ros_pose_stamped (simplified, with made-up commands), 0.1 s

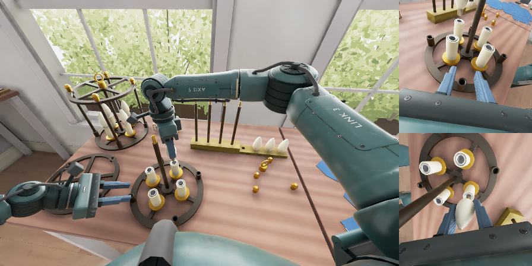R 455 7 149, -15 -4 -99, 97 18 -15, 34. L 383 162 72, 16 -85 -50, -98 -19 0, 37. Base. Camera 112 -18 515, 74 -16 -66, -21 -98 0
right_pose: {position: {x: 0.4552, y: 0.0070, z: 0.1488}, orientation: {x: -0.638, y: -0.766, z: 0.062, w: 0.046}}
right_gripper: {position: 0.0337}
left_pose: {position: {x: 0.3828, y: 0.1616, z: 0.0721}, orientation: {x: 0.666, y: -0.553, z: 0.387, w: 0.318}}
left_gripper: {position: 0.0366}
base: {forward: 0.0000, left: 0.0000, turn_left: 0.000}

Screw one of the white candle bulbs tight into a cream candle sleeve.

right_pose: {position: {x: 0.4552, y: 0.0071, z: 0.1489}, orientation: {x: -0.638, y: -0.766, z: 0.063, w: 0.046}}
right_gripper: {position: 0.0275}
left_pose: {position: {x: 0.3820, y: 0.1627, z: 0.0511}, orientation: {x: 0.666, y: -0.553, z: 0.387, w: 0.318}}
base: {forward: 0.0002, left: 0.0000, turn_left: 0.000}
